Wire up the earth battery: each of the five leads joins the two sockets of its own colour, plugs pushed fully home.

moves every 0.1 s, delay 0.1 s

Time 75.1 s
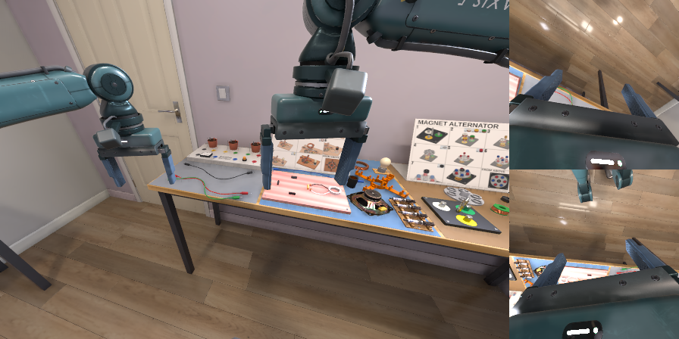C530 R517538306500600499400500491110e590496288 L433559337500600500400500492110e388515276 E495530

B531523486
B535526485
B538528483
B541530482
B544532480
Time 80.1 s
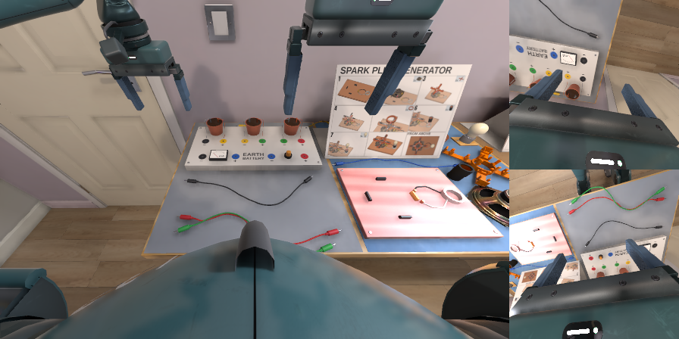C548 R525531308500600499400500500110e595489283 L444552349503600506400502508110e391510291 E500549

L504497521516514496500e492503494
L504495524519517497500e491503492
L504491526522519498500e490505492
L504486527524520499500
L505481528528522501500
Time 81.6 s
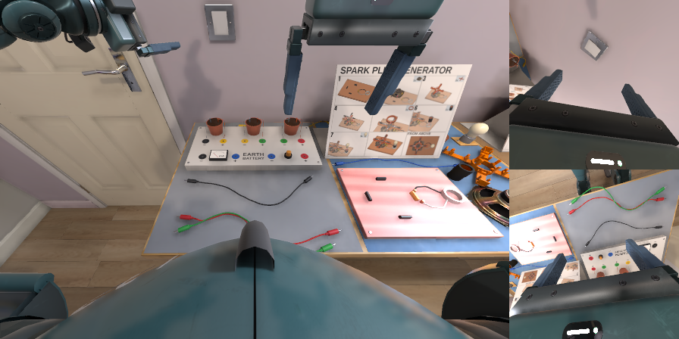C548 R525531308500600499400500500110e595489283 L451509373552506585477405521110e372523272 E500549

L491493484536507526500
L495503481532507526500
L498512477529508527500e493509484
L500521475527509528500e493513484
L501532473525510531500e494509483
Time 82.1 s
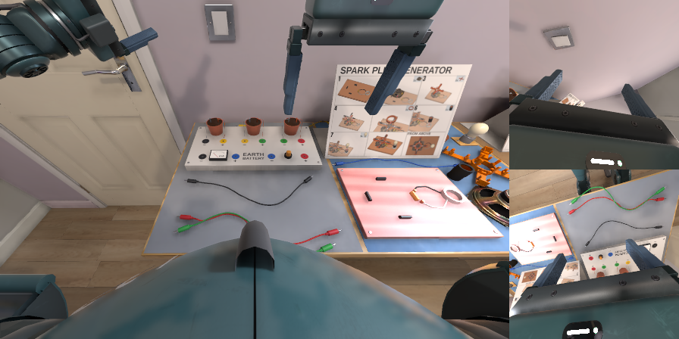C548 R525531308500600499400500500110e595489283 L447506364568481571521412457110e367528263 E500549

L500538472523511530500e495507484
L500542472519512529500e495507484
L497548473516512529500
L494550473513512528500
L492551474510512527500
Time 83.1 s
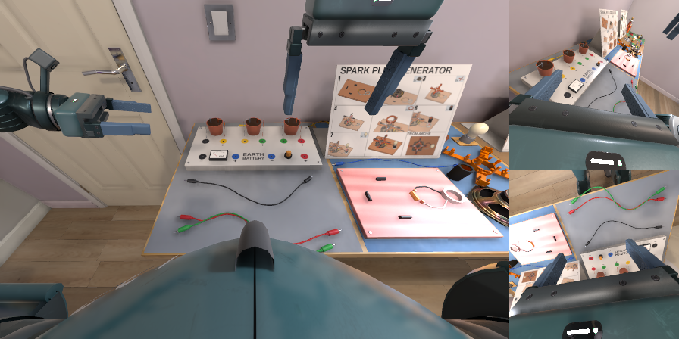C548 R525531308500600499400500500110e595489283 L439554335588534532538490408110e363535246 E500549

L486529485501507514500
L488523488500506511500
L490517490500504508500
L492512493500503506500
L496506496
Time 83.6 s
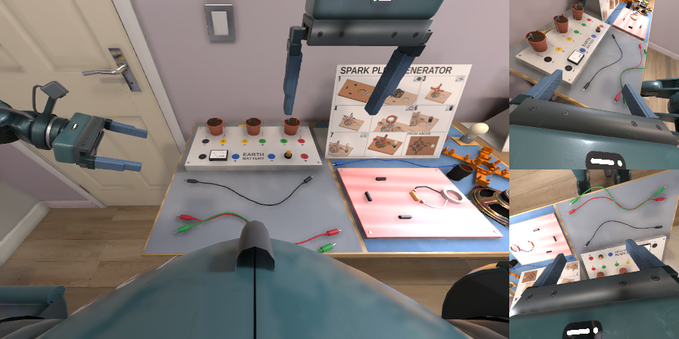C548 R525531308500600499400500500110e595489283 L432569327582553522527500404110e363536243 E500549

hold
hold
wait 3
L501499500
hold
hold
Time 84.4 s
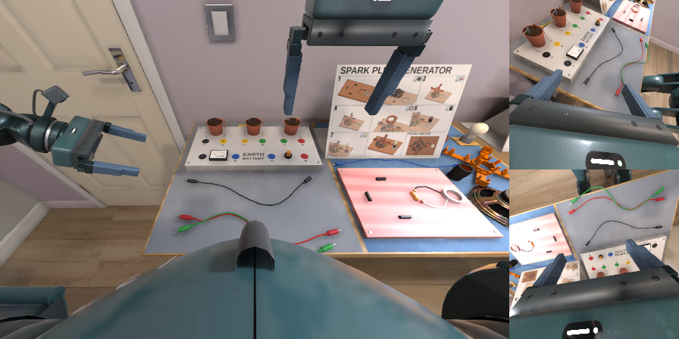C548 R525531308500600499400500500110e595489283 L431570326580555521525500403110e363536242 E500549

R503502501499502500460 L506501501499499501460
R507506503497505500460 L513502501499499501460
R512510505495509501460 L523504502500498500460
R514513506493514502460 L532506503500497500460
R516516506490519502460 L542509503499496501460
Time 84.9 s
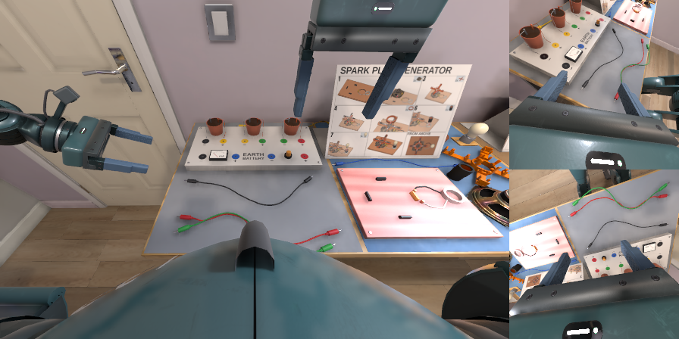C548 R528534309499600495400500508088e597491283 L436571326580556522527500404089e363536244 E500549

R517519507489522503460 L548510504499495501460
R517520507488524504465e517515496 L550510504500494501465e507495532
R516520507488524505500e518516494 L551510504500495501500e510492537
R515520507489525507500e520518492 L551509504500495500500e514490543
R515520507489525508500 L551510504499495500500
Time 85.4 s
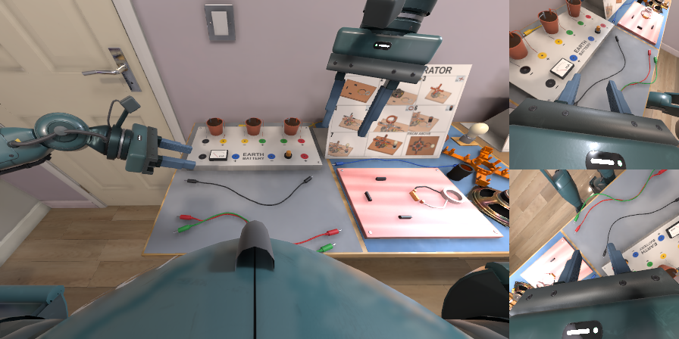C548 R536543312489597479410499543048e605499282 L459576328576558528535500406049e366534260 E500549

R516519507490524508500 L550510503499495501500
R515519507491524509500 L549511502499495501500
R515519508492524510500 L548512502499495501500
R516519508493524511500 L549513504499495501500
R517519508494525512500 L550513506500494500500
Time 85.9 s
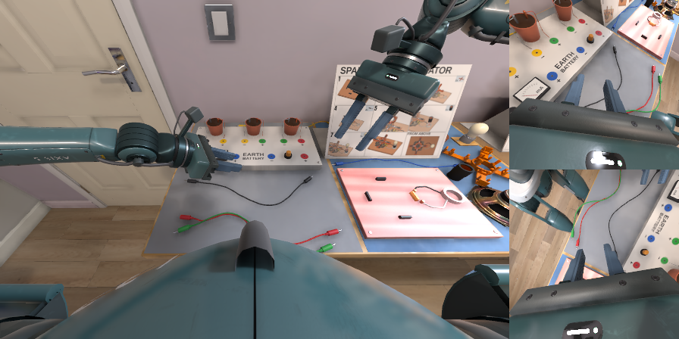C548 R545554316459587472442499582035e617511275 L489582329572560535544500410036e380531286 E500549

R517519508495524512500 L549513505500494500500e541528536
R518518508496524512500 L549514505500494501500e546526533
R519517509497525513500 L549515505500494501500e550524529
R520516509498525513500 L549516505499494501500e551523524
R520514509499524513500 L547518505499494501500e552523518
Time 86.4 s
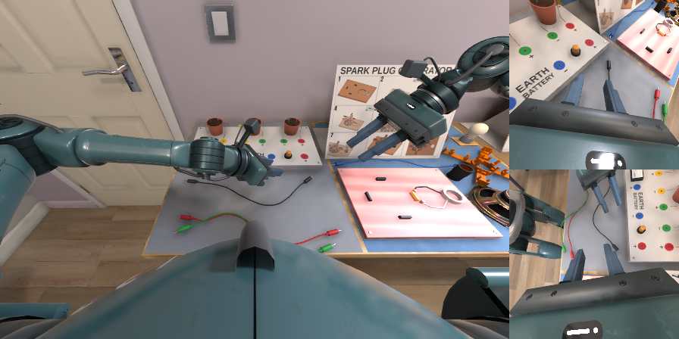C548 R554564321432572491486499599035e628525259 L516590332568561542552500415036e404545305 E500549

R519510509501521512500 L543520504500495501500e548521512
R517509508501518510500 L538522503500496501500e544520507
R512506505501513506500 L529520503500496501500e534517503
R508503504500509504500 L520516502e524513500
R504501502500504502500 L510510501500498500500e513508499
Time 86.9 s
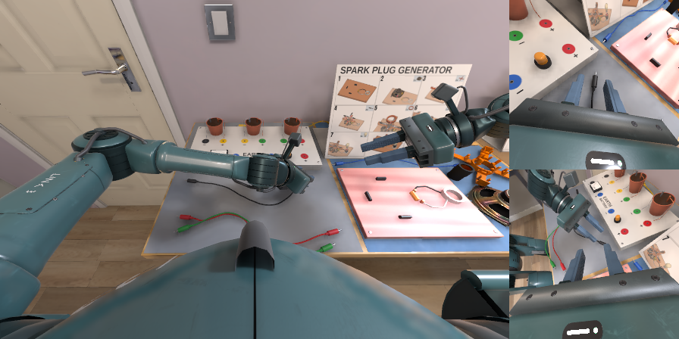C548 R564570325420558519523500597035e632535243 L539600333563562547560500420036e429556311 E500549

L504506501500499500500
R500500500 L501503501
hold
hold
hold
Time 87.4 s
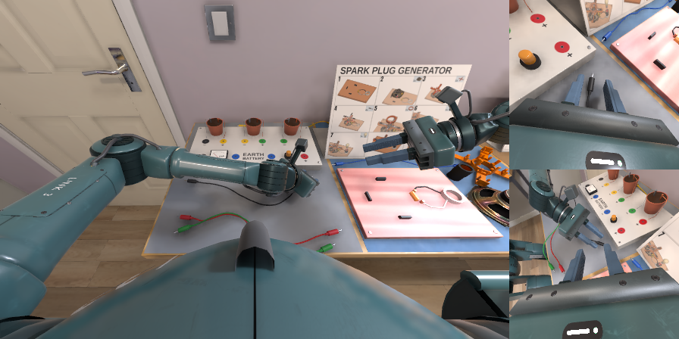C548 R565570325420556521526500597035e632535242 L542603333562562548561500421036e433559311 E500549

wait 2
L500500500500500500488
L500502501
L499503501
L499504501
L500505501500499500500
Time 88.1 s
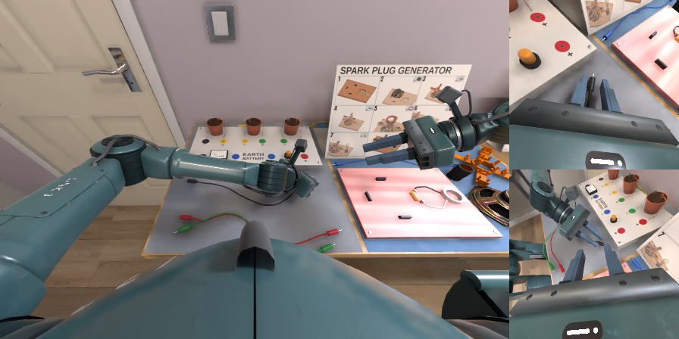C548 R565570325420556521526500597035e632535242 L542604334562562548561500421024e433559311 E500549

L500506502
L500505502
L500505501
L500505500
L500505500
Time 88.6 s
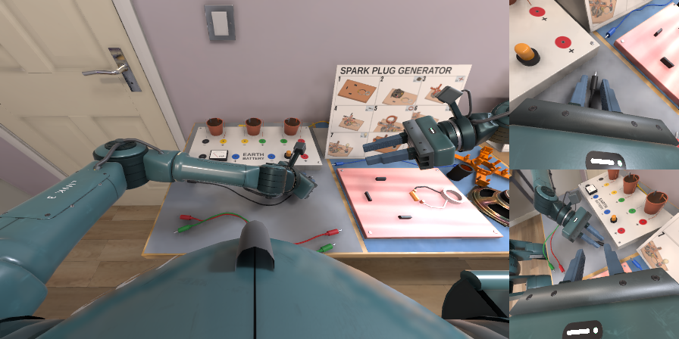C548 R565570325420556521526500597035e632535242 L542606334562562548562500421024e433561310 E500549

L500500500
hold
hold
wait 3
L500500500500500500476
hold
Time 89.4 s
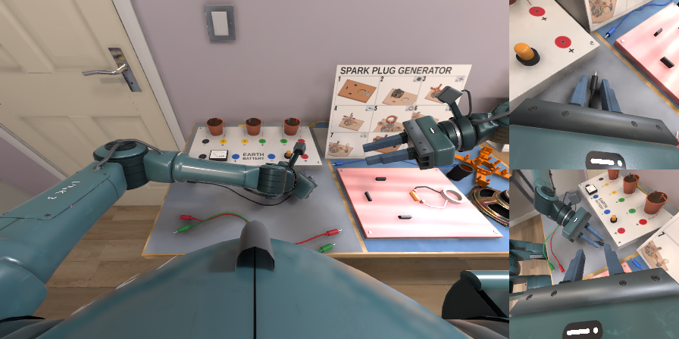C548 R565570325420556521526500597035e632535242 L542606334562562548562500421024e433561310 E500549

L500500499
hold
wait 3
L500499500
L500497501
L497492502501502502500
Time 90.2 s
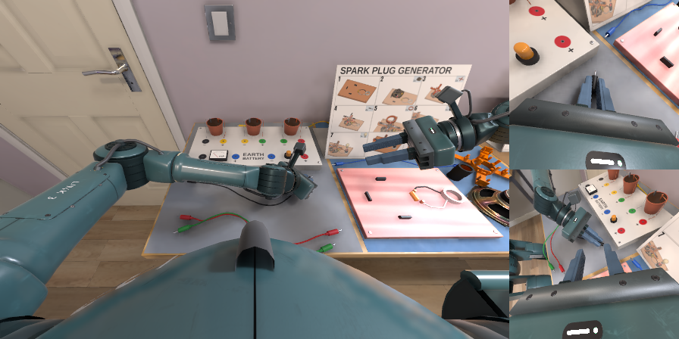C548 R565570325420556521526500597035e632535242 L542606334562562548562500421010e433561310 E500549

L492488503503505504500
L486484507505509508500
L480482510507512511500
L473481512509516514500
Re499500500 L469482514511519516500e480448501
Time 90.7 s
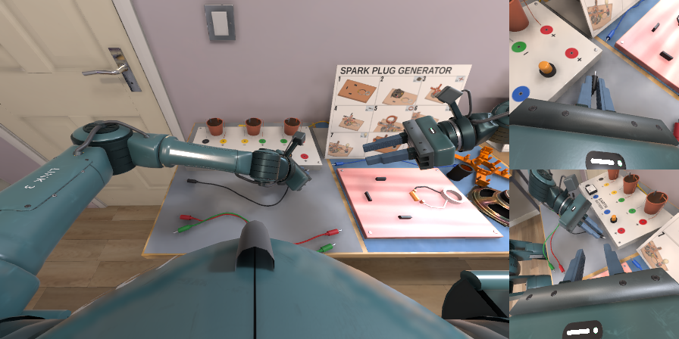C548 R565570325420556521526500597035e632535242 L536600337560565546551512415010e428550312 E500549

L466482516511520517500
L466485517511519518500
L465487517512519518500
L465489517512520518500
L466490517512520518500
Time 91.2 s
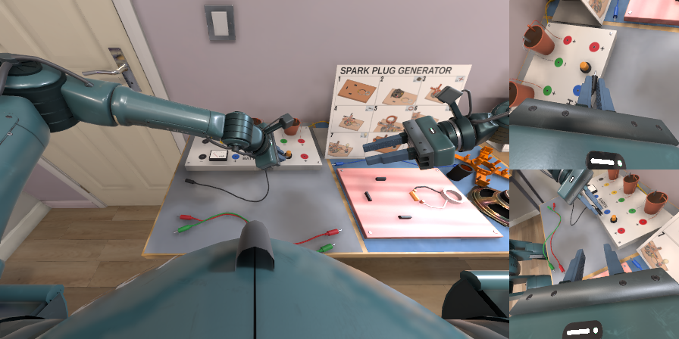C548 R565570325420556521526500597035e632535242 L518591346553575540510541409010e418524311 E500549

L466491517512520518500
L466492516511520518500e490479490
L465493517512520518500e490484491
L466494516512520518500
L467495516512520518500
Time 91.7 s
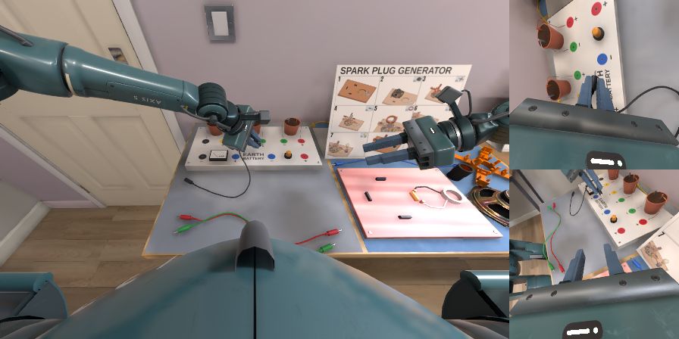C548 R565570325420556521526500597035e632535242 L499586355542582539461555426010e412511305 E500549

L467496515512520518500
L466496515512520518500
L466498515512520518500
L467499515512520518500
L468500515512519518500
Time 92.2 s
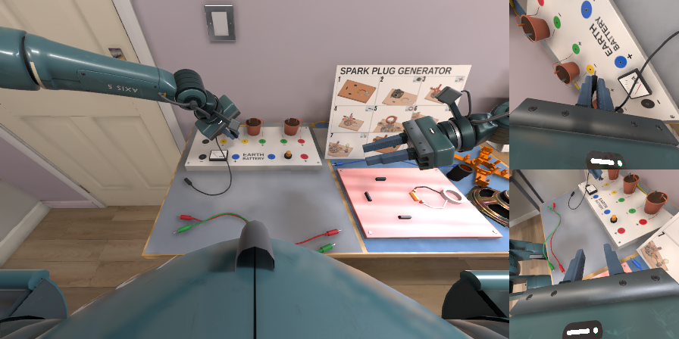C548 R565570325420556521526500597035e632535242 L481584364530585544422548460010e405509301 E500549

L467502514512519519500e487505494
L468504513512520518500e484511494
L469506513511520517500e482515493
L471508512511518517500e485513494
L473511510510517516500e485515494
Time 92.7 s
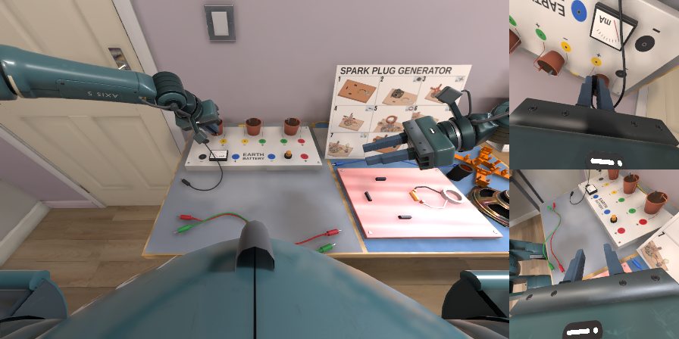C548 R565570325420556521526500597035e632535242 L463585371520582553403523502010e397513298 E500549

L479512508508514513500e487515495
L484511506506510509500e492508496
L492507503504506505500e497502498
L497503501e499502500
L499502500501500501500
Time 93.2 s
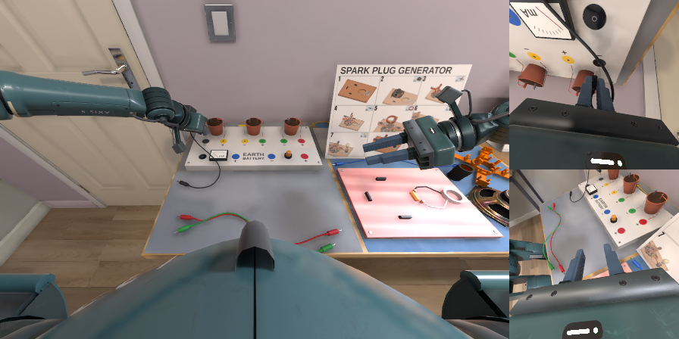C548 R565570325420556521526500597035e632535242 L453591375517578560403501526010e392518295 E500549

hold
hold
hold
hold
hold
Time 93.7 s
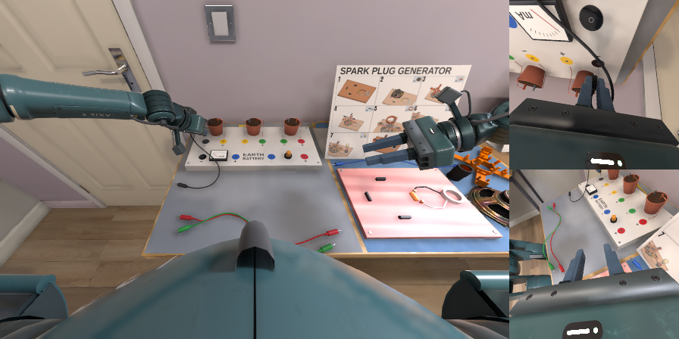C548 R565570325420556521526500597035e632535242 L453592375516578560403500526010e392519296 E500549

hold
hold
hold
L500501501499500500500
L499502501498500500500
L499504501498500500500
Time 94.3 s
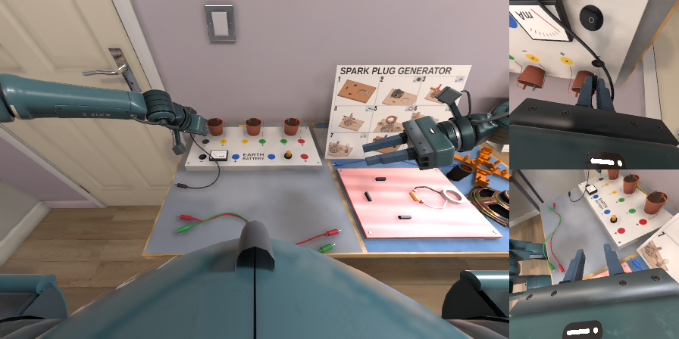C548 R565570325420556521526500597035e632535242 L453592375516578560403500526010e392519296 E500549

L499505501498500501500
L499506501
L499506501
L499506500
L500505500
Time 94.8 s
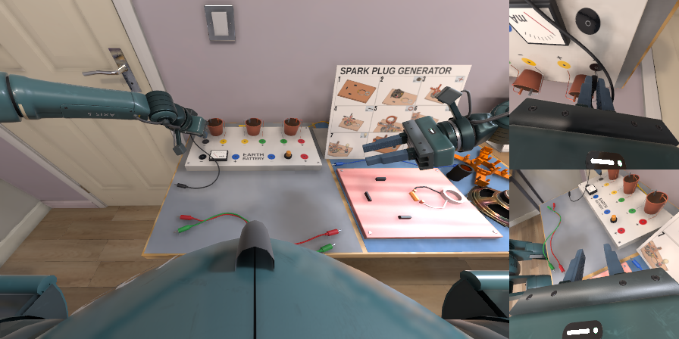C548 R565570325420556521526500597035e632535242 L452595376515580558403500526010e393520297 E500549

L500505500
L500505500
L500506500
L500507499499500500500
L499508499
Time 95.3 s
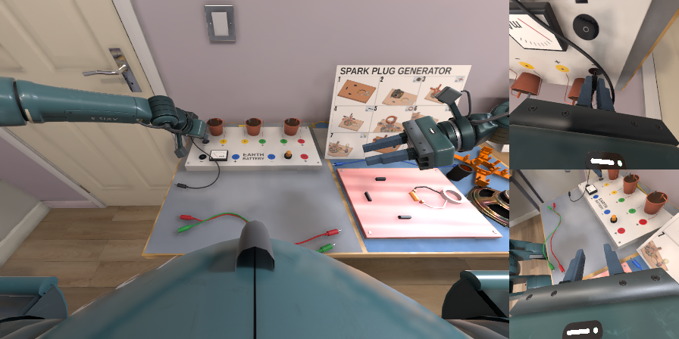C548 R565570325420556521526500597035e632535242 L452597376515580558403500526010e393521297 E500549

L499510499498500500500
L499510498497500501500e499509501
L498511498e499510501
L498513497497500501500e499509501
L497515497496500501500
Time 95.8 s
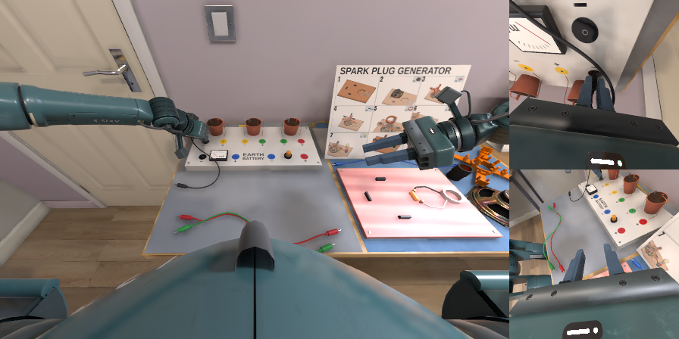C548 R565570325420556521526500597035e632535242 L452598376516580558404500526010e393523298 E500549

L497517496
L496519496495499501500
L496521495
L496520495494499502500
L495522495
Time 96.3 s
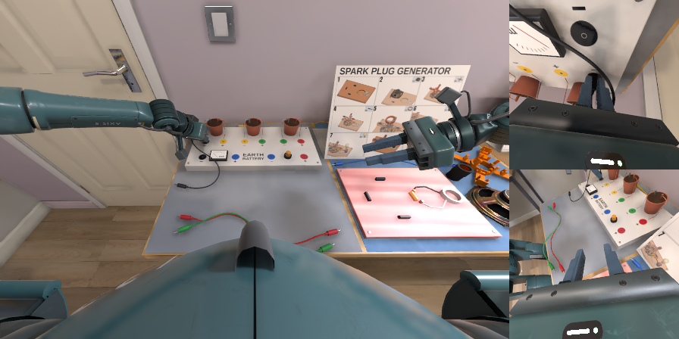C548 R565571325420556522526500597035e632535242 L452599376516580557404501526010e392525298 E500549

L495524494493500503500
L494526494
L494528494492499503500
L493530493
L493530493492499502500
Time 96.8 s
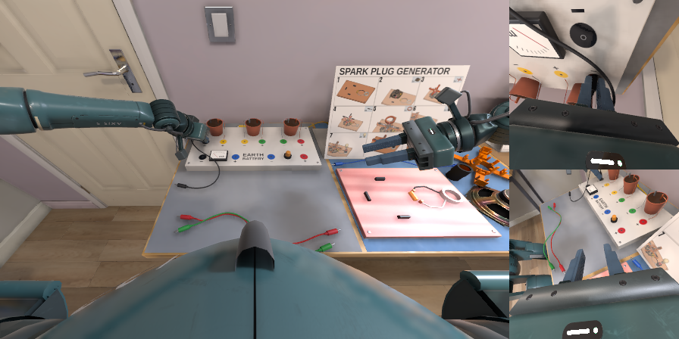C548 R565570325420556522526500597035e632535243 L452600377516581556404500527011e393525299 E500549

L492530493492499502500
L492532493492498502500
L499503502500500500500
hold
R499500501
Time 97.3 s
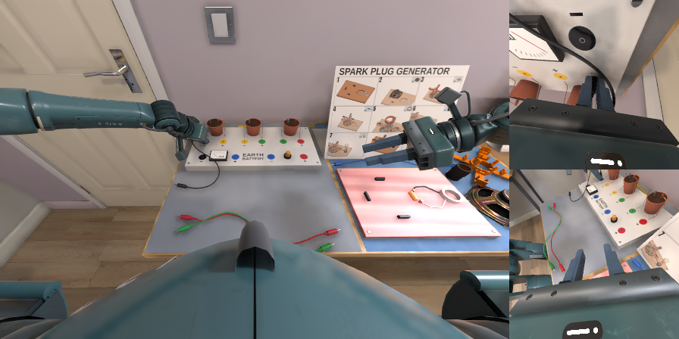C548 R565571325420556522526500597035e632535242 L452601376516582556404500528010e392525298 E500549

hold
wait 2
L499501502
L499499502
hold
hold
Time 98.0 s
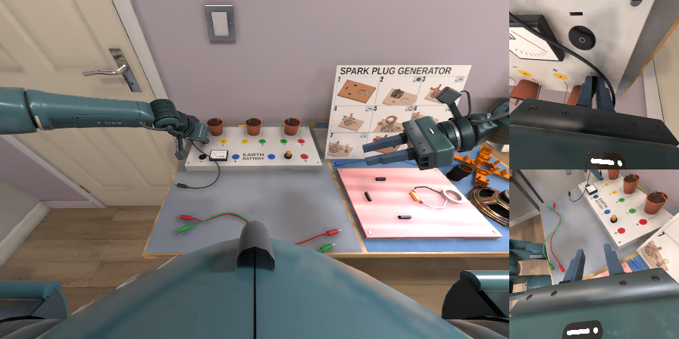C548 R565571325420556521526500597035e632535242 L452601376516582555404500528010e393525298 E500549

R494501500 L499499503500500500526
R487502500 L499498502
R477504501 L499496501
R467505502500500499500 L498493498
R458506501 L497484493
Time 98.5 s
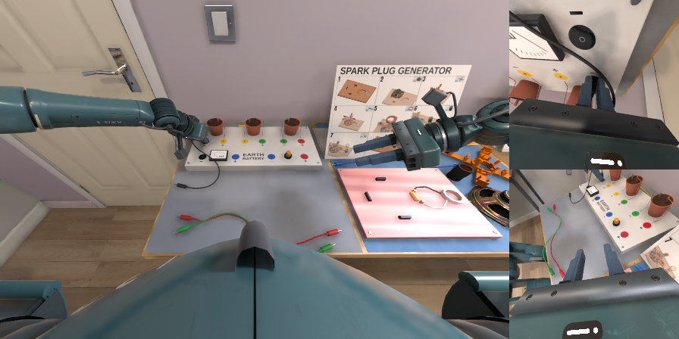C548 R557572325420556521526500597035e632534244 L452601375516583554404500528010e393525297 E500549

R452507500 L496476487500499500500
R449509501e491485534 L495474484497496500500
R449509502500500499500e486484541 L494472482494493501500
R448507501e482483543 L493471481491488501500
R448508501 L494475482488484501500
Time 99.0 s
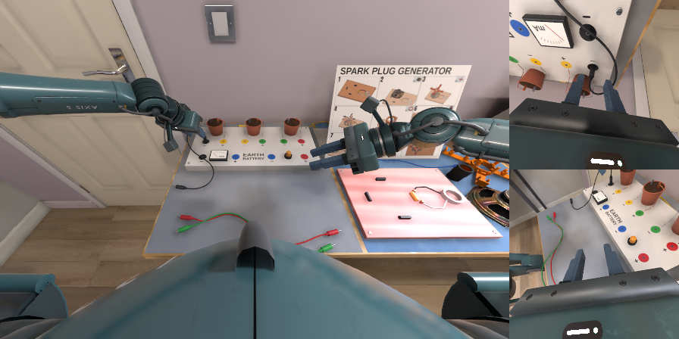C548 R531576326421558521526500597035e628528261 L449587368511585551402501520036e389519293 E500549

R449509502500500499500 L494483482484480500500
R449509502 L494487483482478500500e513484506
R449509501 L494490484482478498500e512487506
R449509502499500499500 L494491485483477497500
R449510502 L493493484483477495500
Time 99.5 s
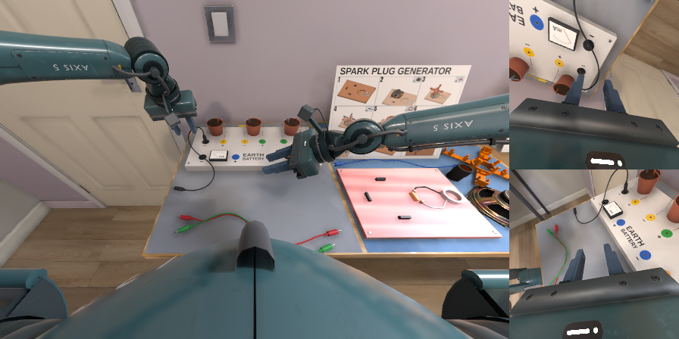C548 R503581327422559520525500597035e610515287 L446578359497597525402502481036e393511293 E500549

R449510502 L493493484483478494500
R449510502 L493494484484478493500
R449511502500500499500 L494495484485477491500
R450512502 L494496484486477489500
R450513502500500499500 L493496483486478488500
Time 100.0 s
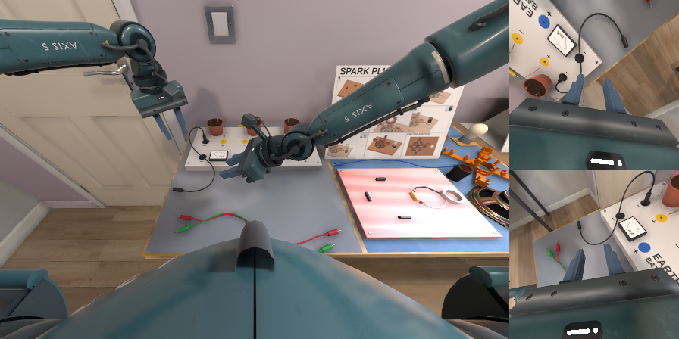C548 R475587328423560520525501597035e572500303 L442574350506600495419502441036e393511294 E500549

R450515502 L493496484487478488500
R450516501500500499500 L493496484488477487500e482507485
R455518501 L493496484490477486500e479508480
R460519501 L493496484491478484500e476512476
R470517501 L493497485493478484500e475513472
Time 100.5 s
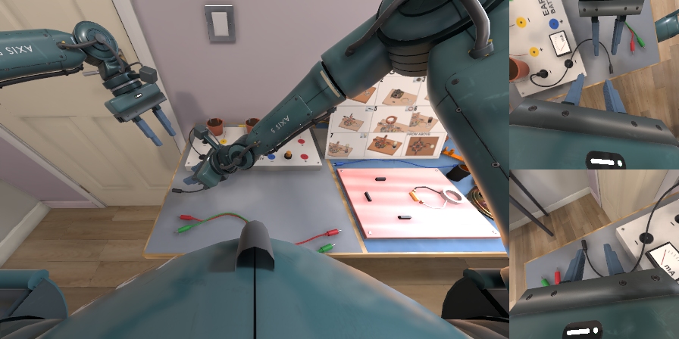C548 R451595329423561519525501597035e542505306 L439572342532593483448501414036e384515286 E500549

R480513501e480514500 L493498485494478484500
R490509501500501499500e490510501 L493498484495478483500
R496505501e496506501 L492498484497478482500
R499502500e499502500 L491498485498477482500
Re499501500 L492498485499478483500
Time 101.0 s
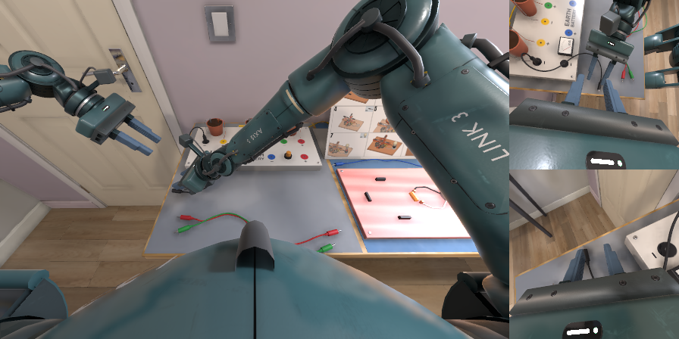C548 R441601329424562520526501597035e533511307 L434571333567574497493502400036e370524267 E500549

L493498487500481485500
L494498489501484487500
L495499492501489491500
L497500495501493495500
L499500498500496498500
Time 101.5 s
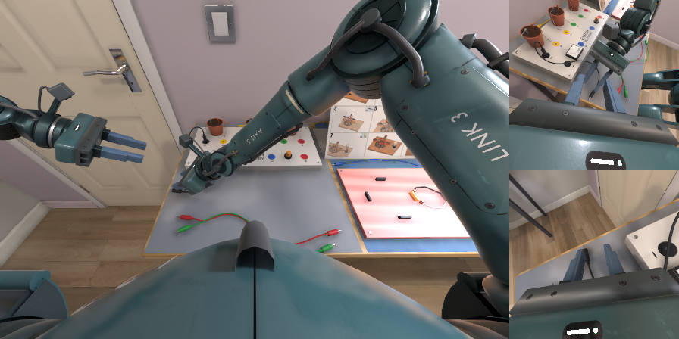C548 R441601329424562520526501597035e533512307 L431570327580557520524500403036e363535245 E500549

L500500499500499499500
hold
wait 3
L499501500
hold
hold
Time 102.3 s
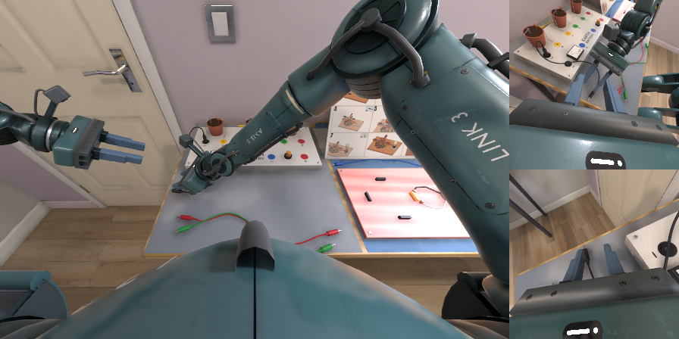C548 R441601329424562520526501597035e533511307 L431570326580556521525500403036e363536243 E500549

hold
R499499498500498500500
R497498495500496500500
R496499493500496500500
R496499493500496500500
R496500492500495500500
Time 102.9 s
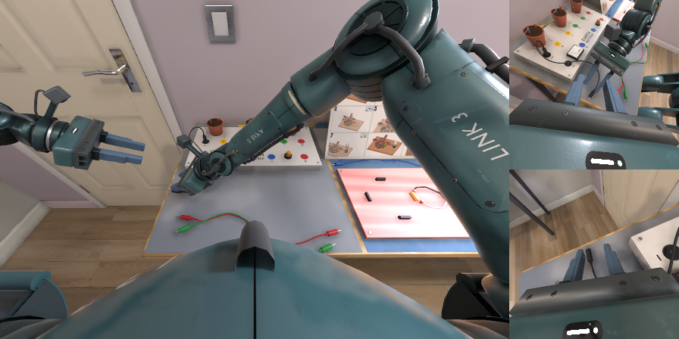C548 R440601327423562517522501598035e534513307 L431570326580556521525500403036e363536243 E500549

R497501494500495500500
R498501495
R499501498
hold
R500501500
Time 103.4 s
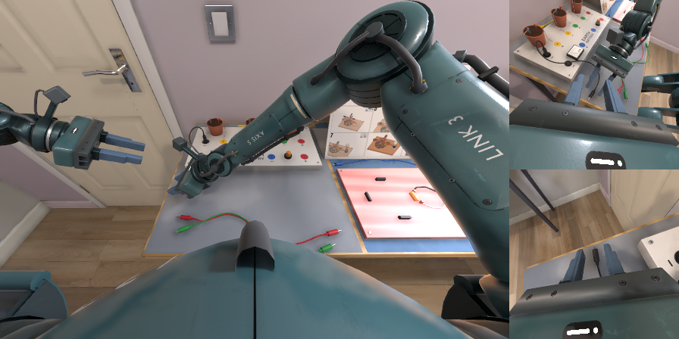C548 R438601324422562512515500599035e536515309 L431570326580556521525500403036e363536243 E500549

hold
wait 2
R500501500500500500489
R499503500
R499504500
R500505500
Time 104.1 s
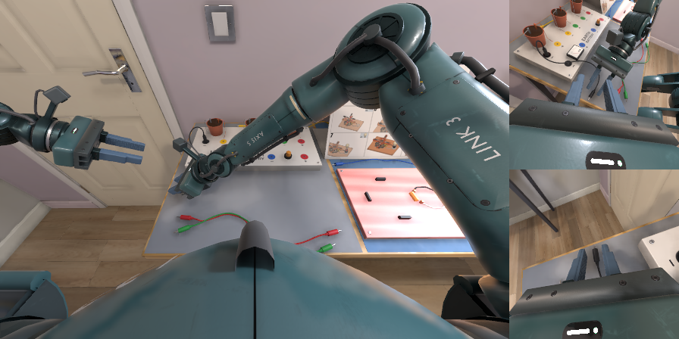C548 R438602324422562512516501599024e535516309 L431570326580556521525500403036e363536243 E500549

R500505500
R499505500
R499505500
R500505500
R500505500
